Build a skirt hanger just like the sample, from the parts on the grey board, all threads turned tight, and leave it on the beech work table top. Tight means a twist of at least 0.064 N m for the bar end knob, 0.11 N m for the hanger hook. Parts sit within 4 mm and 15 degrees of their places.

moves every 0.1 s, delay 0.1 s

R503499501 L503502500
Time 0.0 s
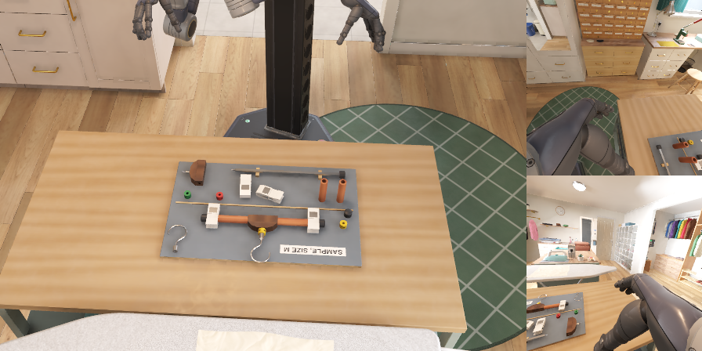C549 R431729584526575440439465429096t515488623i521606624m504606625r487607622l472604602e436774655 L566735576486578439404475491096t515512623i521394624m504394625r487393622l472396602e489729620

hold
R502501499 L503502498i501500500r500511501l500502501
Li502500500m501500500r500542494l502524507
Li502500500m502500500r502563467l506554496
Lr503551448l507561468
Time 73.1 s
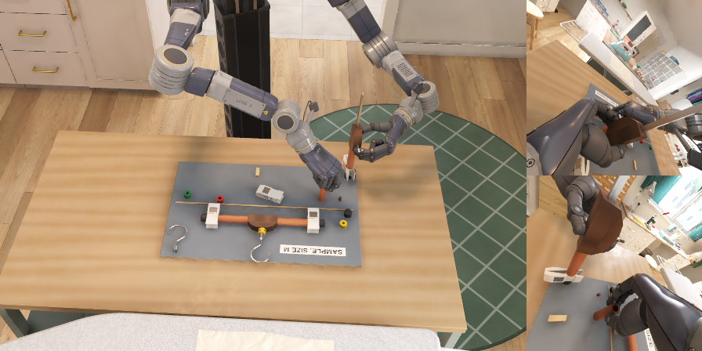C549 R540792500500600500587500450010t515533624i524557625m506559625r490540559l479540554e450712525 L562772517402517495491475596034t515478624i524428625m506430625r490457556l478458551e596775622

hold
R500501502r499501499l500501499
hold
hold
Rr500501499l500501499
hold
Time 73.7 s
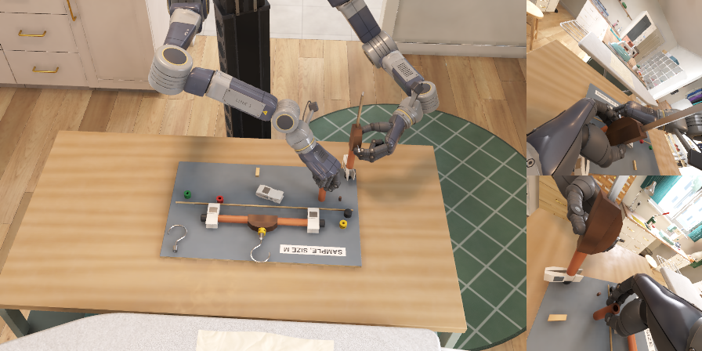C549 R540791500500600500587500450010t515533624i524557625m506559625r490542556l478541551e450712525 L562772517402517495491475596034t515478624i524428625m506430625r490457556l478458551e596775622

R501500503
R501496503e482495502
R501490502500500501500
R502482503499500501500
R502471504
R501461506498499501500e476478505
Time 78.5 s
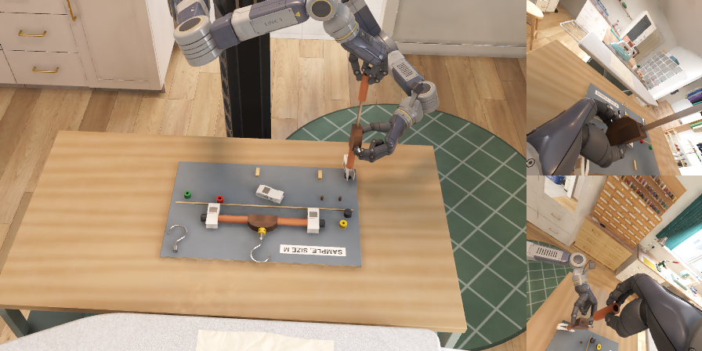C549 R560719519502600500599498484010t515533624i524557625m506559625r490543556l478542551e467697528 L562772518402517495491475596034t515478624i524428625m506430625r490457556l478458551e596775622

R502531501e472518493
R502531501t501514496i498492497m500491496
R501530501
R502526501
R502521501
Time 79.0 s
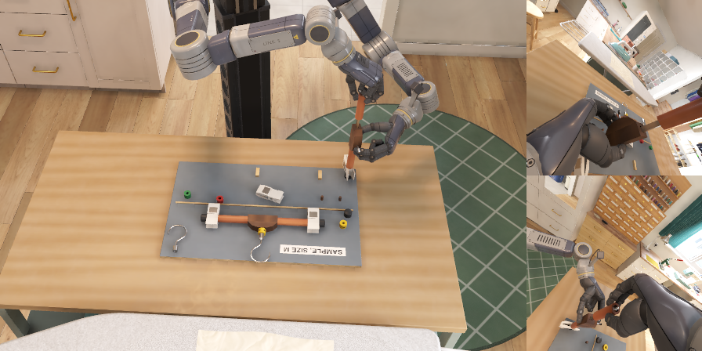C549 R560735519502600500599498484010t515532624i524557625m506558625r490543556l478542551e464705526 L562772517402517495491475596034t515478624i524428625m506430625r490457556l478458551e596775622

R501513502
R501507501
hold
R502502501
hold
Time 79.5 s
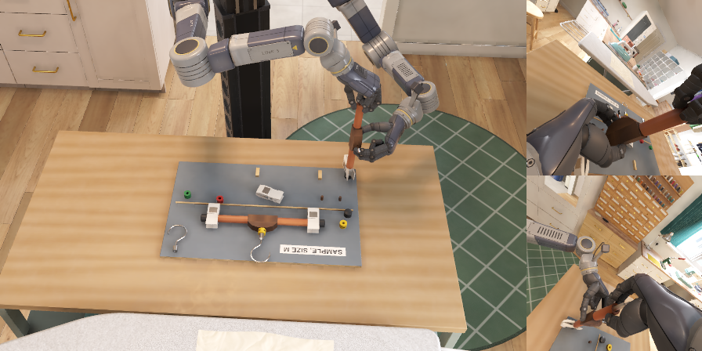C549 R560740519502600500599498484010t515532624i524557625m506558625r490543556l478542551e464707526 L562772518402517495491475596034t515478624i524428625m506430625r490457556l478458551e596775622

hold
Rt501511497i499495498m500494497
Rt500504499i499498499m500498499
Rt500499500i500501500m500501500
Rt500498500i500502500m500502500
Rt500497500i500503500m500503500
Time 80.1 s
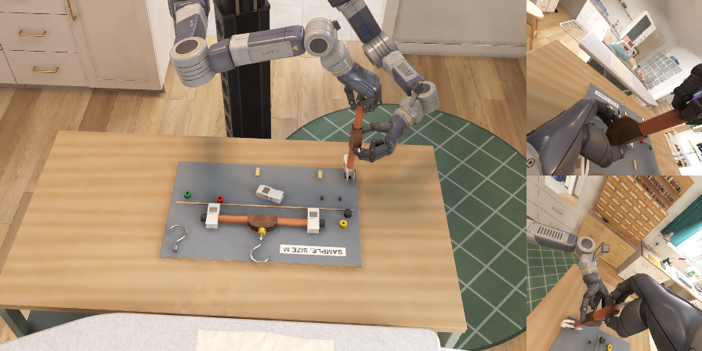C549 R560740519502600500599498484014t514530624i524558625m506560625r490543556l478542551e464707526 L562772517402517495491475596034t515478624i524428625m506430625r490457556l478458551e596775622

Rt500496500i500504500m500504500
Rt500490500i500513500m500512500r500498503l500498504
Rt501493500m500510500r500498506l500499503
Rr500499504l501498506 Lt501481496
Rr500500502
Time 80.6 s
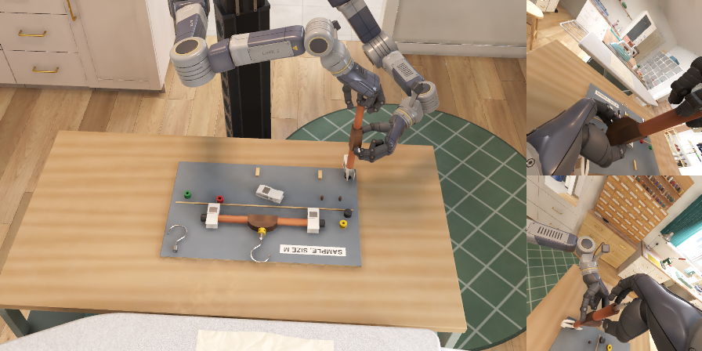C549 R560740519502600500599498484035t515522624i524571625m506572625r490541561l478540555e464707526 L562772517402517495491475596034t515478624i524428625m506430625r490457556l478458551e596775622

Rr500500502l500500503
R501501501l500500502
R501500501r500500502l500500502
R501494501r500500502
R501485501r500500502e479494499
R502474501r500500502e481488500
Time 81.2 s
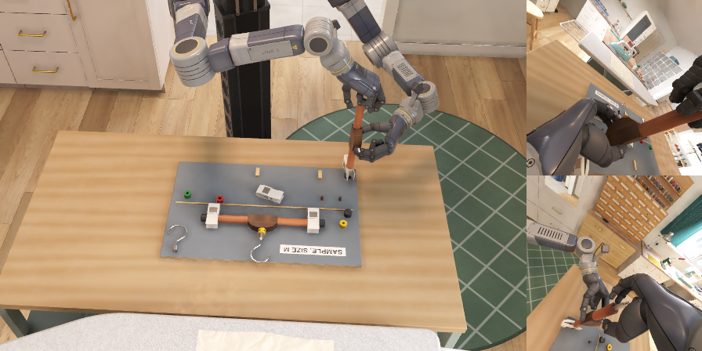C549 R560738519502600500599498484036t515521624i524572625m506572625r490541564l478539559e464705526 L562772517402517495491475596034t515478624i524428625m506430625r490457556l478458551e596775622

R501467500
R498467499500503501500r500499501
R492475497502507503500t500497500i500504500m500504500
R481491494504515507500
R471508491506523511500t500497500e465490499
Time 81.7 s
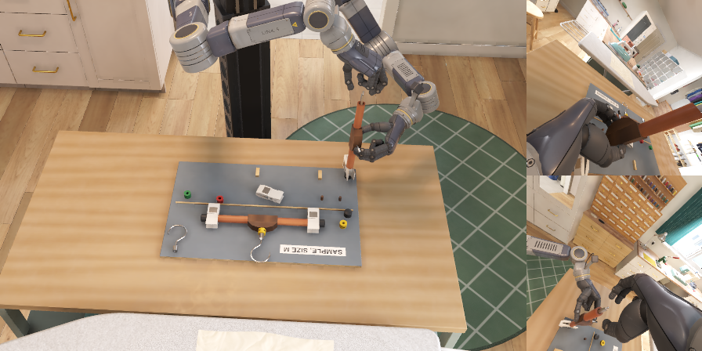C549 R557722518499600502597501476039t515520624i524574625m506574625r490540566l478539559e464696528 L562772518402517495491475596034t514478624i524428625m506430625r490457556l478458551e596775622

R463523489507529512500e459492499
R460532488506532513500e457495500
R460537488504534512500
R462539489502534511500
R465542490500534510500
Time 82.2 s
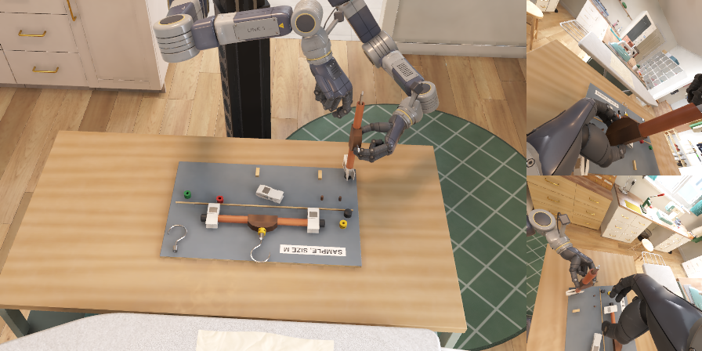C549 R535737512483597517565524428043t515518624i524576625m506576625r490540566l478539559e453692528 L562772517402517495491475596034t514478624i524429625m506430625r490457556l478458551e596775622

R467544491498534509500e471503501
R468546492495533508500
R470547493493532507500
R472548494491531506500 Lt503480495
R473549494489530505500e485514497
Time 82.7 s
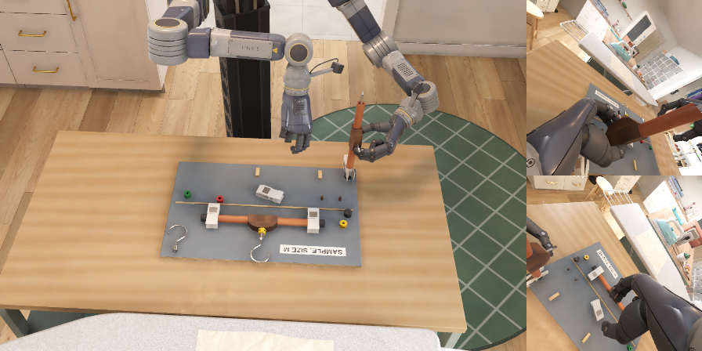C549 R516762507482596521506523403043t515518624i524576625m506576625r490540566l478539559e451696527 L562772518402517495491475596034t514478624i524429625m506430625r490457556l478458551e596775622

R475550495488528504500e488516497
R477550496488524503500e489522496
R482547497490518502500e487525496
R487543498493512501500e489521498
R493532499496506501500e487516499
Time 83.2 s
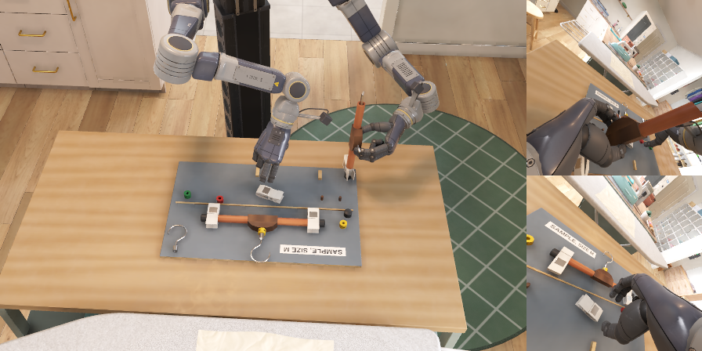C549 R503788504483598509463503407043t515518624i524576625m506576625r490540566l478539559e455708525 L562772517402517495491475596034t515478624i524428625m506430625r490457556l478458551e596775622

R498519499
R500509500
hold
hold
hold
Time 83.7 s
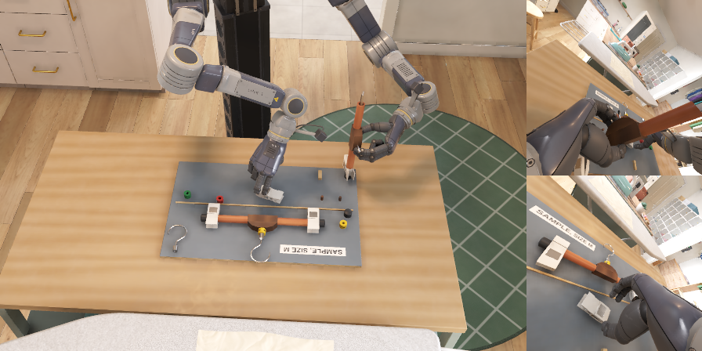C549 R501796504483598508460500408043t515518624i524576625m506576625r490540566l478539559e456711525 L562772518402517495491475596034t515478624i524428625m506430625r490457556l478458551e596775622

hold
R501502501
R501504501500501500500
R500507501
R500509502
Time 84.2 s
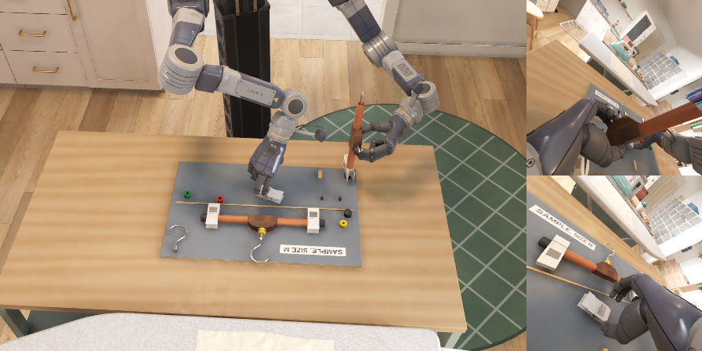C549 R501797504483598508459500409043t515518624i524576625m506576625r490540566l478539559e456712525 L562772518402517495491475596034t515478624i524428625m506430625r490457556l478458551e596775622

R499512502
R499514502499500500500
R499514502
R500512502
R500508501e485500500
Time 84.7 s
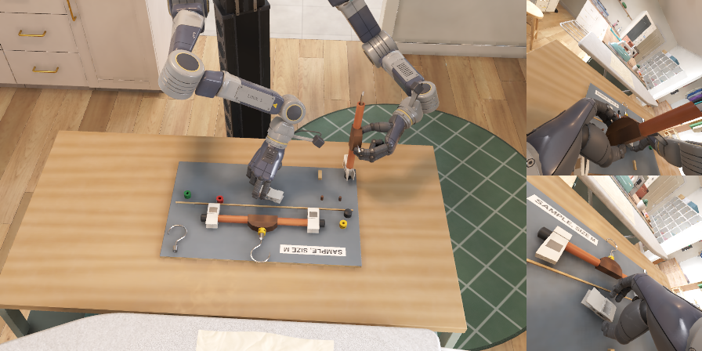C549 R500803504483598507459500409043t515518624i524576625m506576625r490540566l478539559e456717525 L562772517402517495491475596034t515478624i524428625m506430625r490457556l478458551e596775622

R500505501
R501503501
hold
hold
Rt500505500i500497500m500496500
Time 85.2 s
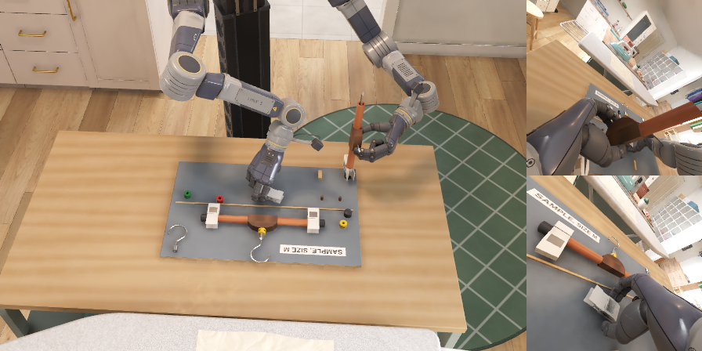C549 R499805505483598507459500409043t515518624i524576625m506576625r490540566l478539559e456717525 L562772517402517495491475596034t515478624i524428625m506430625r490457556l478458551e596775622

Ri500496500m500495500
Rt500505500i500496500m500495500
Rt500504500i500496500m500495500
Rt500504500i500496500m500495500
Rm500495500
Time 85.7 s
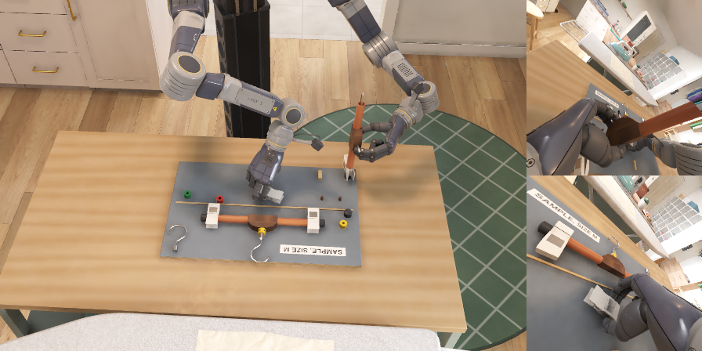C549 R499805505483598507459500409031t515524624i524571625m506569625r490540566l478539559e456717525 L562772517402517495491475596034t515478624i524428625m506430625r490457556l478458551e596775622

Rt500504500i500496500m500495500
Rt500499500m501500500
Ri500496501 Lt501480495i498510498m500508498
Rt500506499i499499500m500496499
Rt501517496i499496499m499491497r500501498l501500498
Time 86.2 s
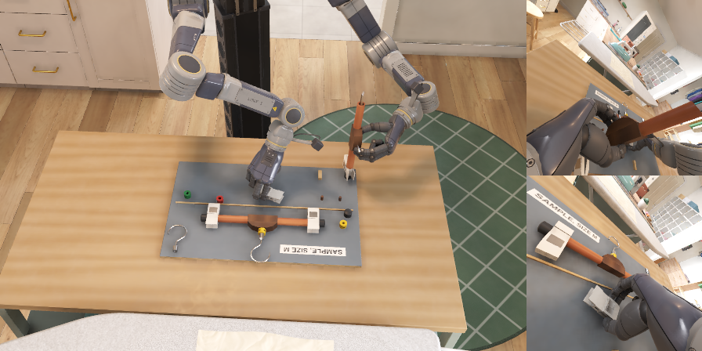C549 R499805505483598507459500409028t515524625i524567626m507568626r490540566l478539559e456717525 L562772517402517495491475596034t515478624i523428625m506430625r490457556l478458551e596775622

Rt502526492i499491497m499487495r500500497
Rt502526491i499489496r500500497l501500497
Ri499488496m500486494r500500497
Rr500500497l500500498
Rr500500497l500500498
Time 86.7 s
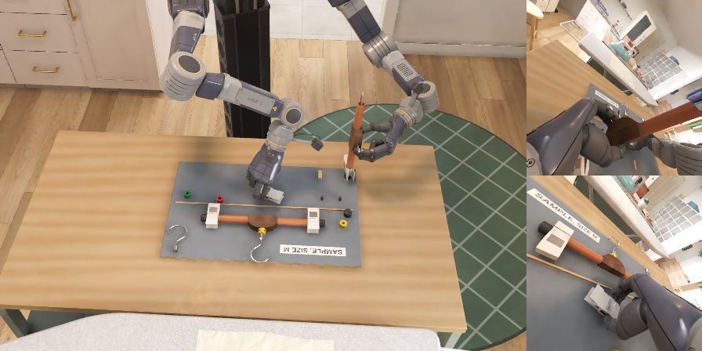C549 R499805505483598507459500409024t516528624i524566625m507566625r490540562l479539556e456717525 L562772517402517495491475596034t515478624i523428625m506430625r490457556l478458551e596775622

Ri498489497r500500497l500501498
R501500501
R501497501r500501497l500501498
R501492500
R503483501501501500500
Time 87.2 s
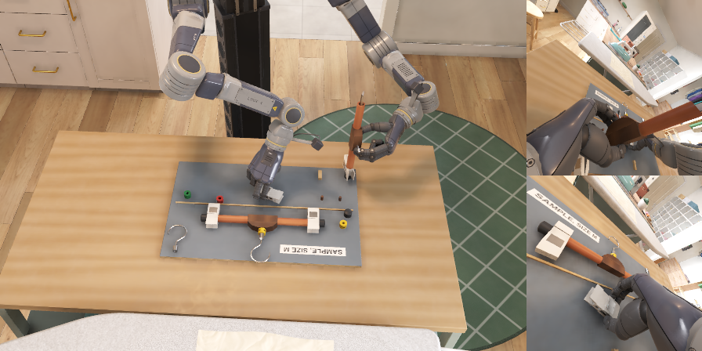C549 R499804505483598507459500409024t516528624i524567625m507566625r490541558l479541553e456716525 L562772517402517495491475596034t515478624i523428625m506430625r490457556l478458551e596775622

R504474502502502498500r499501499l500501498
R508465503505503495500e471478502
R512457505507506491500e467476503
R516453507511509486500r500502499e460479505
R519452508514511482500e458485506
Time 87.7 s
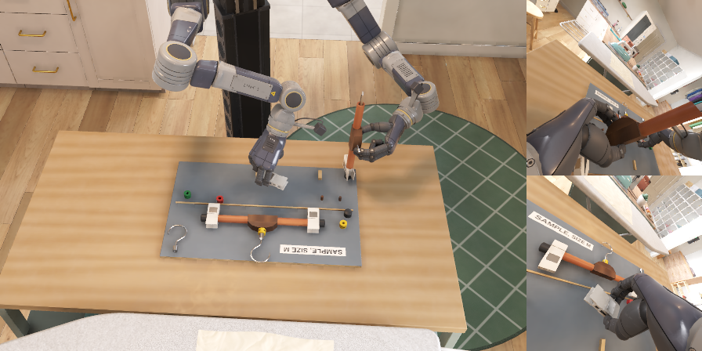C549 R504785507495598517453513413024t516528624i524567625m507566625r490542556l478542551e449706526 L562771517402517495491475596034t515478624i523428625m506430625r490457556l478458551e596775622

R521452509515512480500e460494506
R522453509516513479500e462499506
R523455509516513478500e463501507
R524455510516513478500
R524455512517513478500
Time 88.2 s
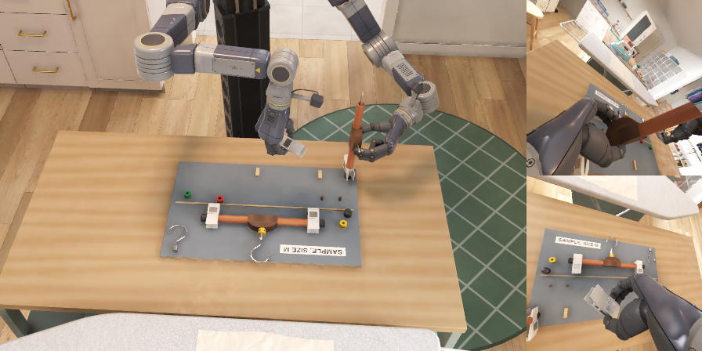C549 R517759512539583540449555435024t516528624i524567625m507566625r490543556l478542551e440703527 L562772517402517495491475596034t515478624i523428625m506430625r490457556l478458551e596775622

R524456512517513478500
R525457512516514479500e474513505
R527458512516514479500e476514505
R529460513517513478500e479519504
R532463514517513478500e483522503
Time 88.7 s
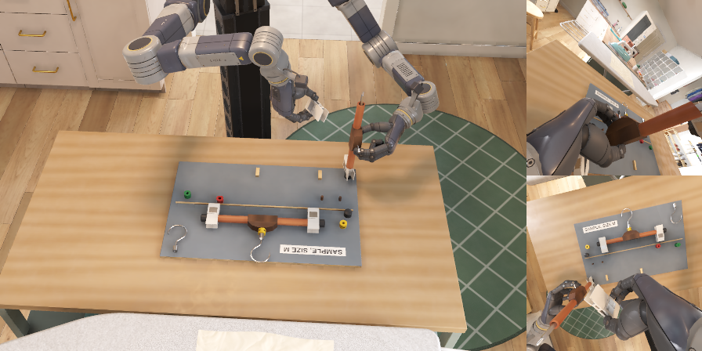C549 R532732519577545545466589469024t516528624i524567625m507566625r490543556l478542551e436708527 L562772518402517495491475596034t515478624i523428625m506430625r490457556l478458551e596775622

R536469514515512479500e487525502
R539478514514511481500e490529502
R539491511511509485500e496526501
R536503509508506490500e498523501
R527509506504504495500
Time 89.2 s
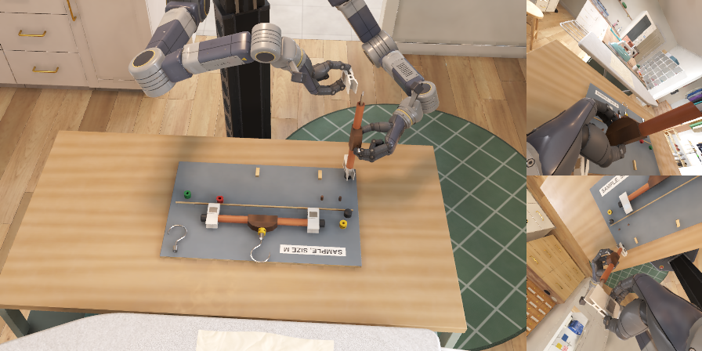C549 R552718525594504534496600498024t516528624i524567625m507566625r490543556l478542551e442717526 L562772518402517495491475596034t515478624i523428625m506430625r490457556l478458551e596775622

R517510504501502498500
R508507503
hold
hold
hold
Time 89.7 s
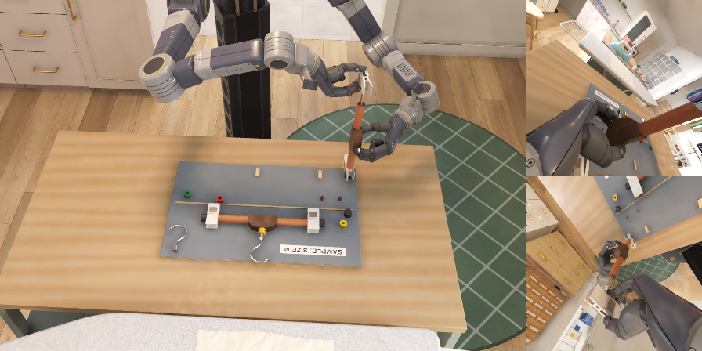C549 R558721526595500531500600500024t516528624i524567625m507566625r490543556l478542551e444719526 L562772517402517495491475596034t515478624i523428625m506430625r490457556l478458551e596775622

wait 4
R501502502
Rt501524492
R501501501
hold
hold
hold
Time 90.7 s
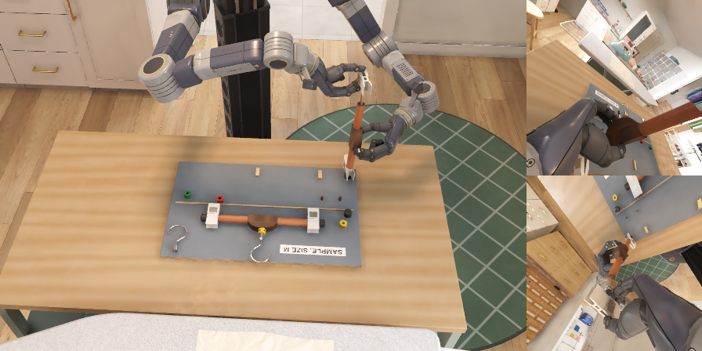C549 R558721526595500531500600500024t515528624i524567625m507566625r490543556l478542551e444719526 L562772518402517495491475596034t515478624i523428625m506430625r490457556l478458551e596775622

R502502501499500501500
R502502501498500502500
R501503501498500502500
R501504500498499502500
R501505500
R502507501499500501500
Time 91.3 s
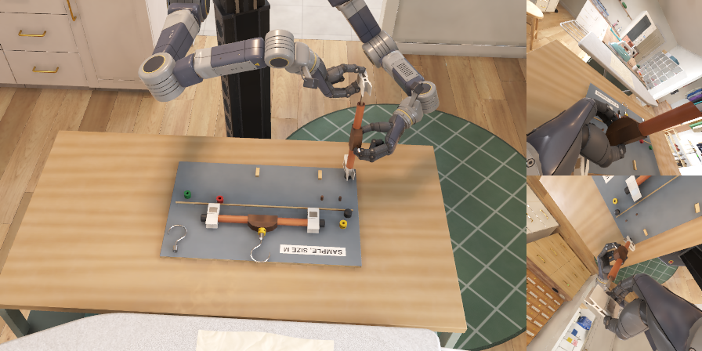C549 R558722526595504532497600497024t515528624i524567625m507566625r490543556l478542551e444718525 L562772518402517495491475596034t515478624i523428625m506430625r490457556l478458551e596775622

R502509502
R501509502
R501509501
R501509501
R501510501
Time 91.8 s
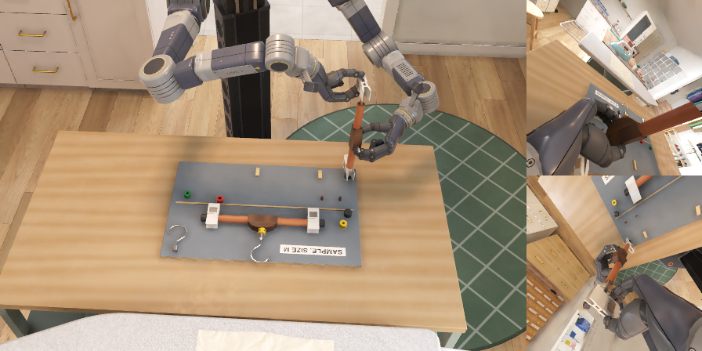C549 R558727526595504532497600496024t515528624i524567625m507566625r490543556l478542551e444720526 L562772518402517495491475596034t515478624i523428625m506430625r490457556l478458551e596775622

R502511501
R502512502
R501513502
R501511501e479510505
R501508501
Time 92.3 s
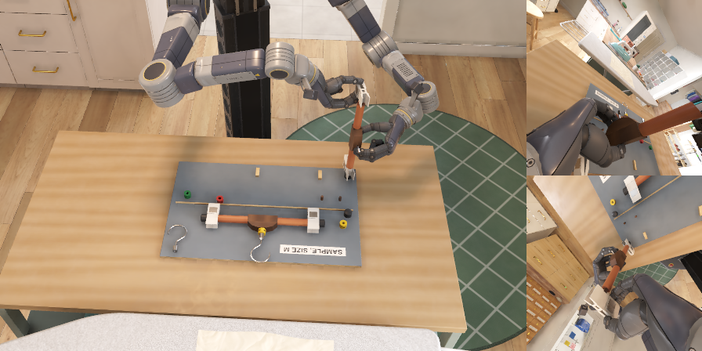C549 R558732526595504532497600496024t515528624i524567625m507566625r490543556l478542551e443724526 L562772518402517495491475596034t515478624i523428625m506430625r490457556l478458551e596775622

R501504501
Lm500509496
hold
R502501501
hold
